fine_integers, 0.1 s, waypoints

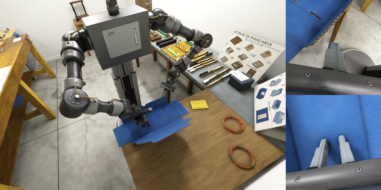R 433 -35 838, 0 43 -90, 100 -1 0, 24. L 298 164 846, 32 -69 -64, -91 -42 0, 0. Base. Camera 887 -210 1632, -64 24 -73, 44 89 -10
43344,-3520,83767,-19843,-19704,-4484,2389,29789,16422,84585,21069,-13435,9835,0,0,0,0

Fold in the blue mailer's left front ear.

43182,-3517,82542,-19821,-19739,-4395,2400,32063,17154,85270,21068,-13420,9812,0,19,0,-6
